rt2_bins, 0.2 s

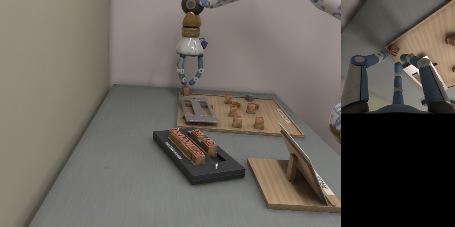R 618 -254 62, 0 0 -100, -40 92 0, 25, tips 0 -34 146, 12 7 147, -12 7 146. Base. Camera 697 946 347, -2 -95 -32, -100 0 6

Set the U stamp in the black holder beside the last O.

0 127 127 124 128 128 128 211 128 128 128 128 128 128 128 128 128 128 128 128
